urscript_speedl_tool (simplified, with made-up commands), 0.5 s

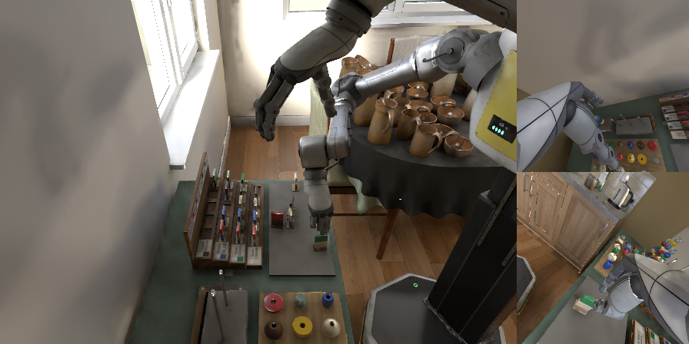R 160 777 680, 0 100 -4, 8 -4 -100, 7, tips 16 34 134, 17 68 135, 7 47 80, -11 43 71. L 53 290 489, 0 100 0, 91 0 41, 104, tips 9 10 133, 25 -112 135, 6 -113 135, -11 -113 131. Base. Camera 888, -2 64 77, 100 3 0

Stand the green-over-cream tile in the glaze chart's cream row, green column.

right: speedl(in_tool([0.006, 0.002, 0.022, 0.00, 0.01, -0.09]), a=5)
right: rq_move(239)
right: set_thumb([0.000, 0.000, 0.000])
right: set_index([0.000, 0.000, 0.000])
right: set_middle([0.000, 0.000, 0.000])
right: set_ring([0.000, 0.000, 0.000])
left: speedl(in_tool([0.000, 0.000, 0.000, 0.00, 0.00, 0.00]), a=5)
left: rq_move(0)
left: set_thumb([0.000, 0.000, 0.000])
left: set_index([0.000, 0.000, 0.000])
left: set_middle([0.000, 0.000, 0.000])
left: set_ring([0.000, 0.000, 0.000])
set_base([0.000, 0.000, 0.000])
